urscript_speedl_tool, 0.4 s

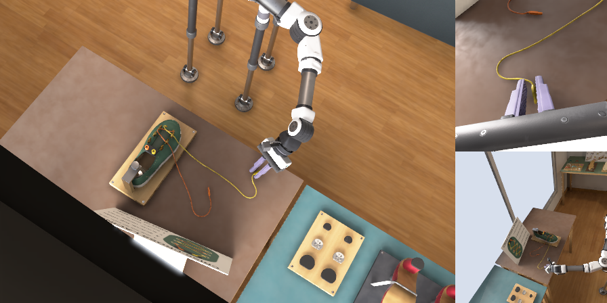R 223 1678 553, -56 72 -41, -57 2 82, 16. Base. Camera 1699, 7 93 35, 100 -8 0

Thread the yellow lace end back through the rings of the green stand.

speedl(in_tool([-0.010, 0.000, 0.014, 0.00, 0.00, 0.00]), a=5)
rq_move(217)
set_base([0.000, 0.000, 0.000])
